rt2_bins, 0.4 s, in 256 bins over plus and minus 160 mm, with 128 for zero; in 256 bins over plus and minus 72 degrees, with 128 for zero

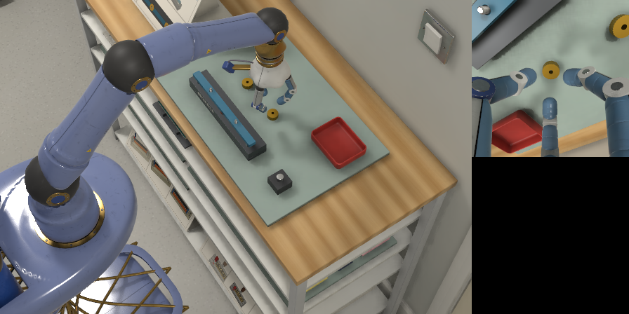R 570 -85 941, -1 -1 -100, 94 33 -1, 34, tips 0 -26 147, 21 12 146, -22 12 146. Base. Camera -114 -894 2412, 31 42 -85, 79 -62 -3

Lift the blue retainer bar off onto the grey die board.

0 78 166 140 128 127 97 174 128 123 128 133 131 128 124 130 128 128 128 128
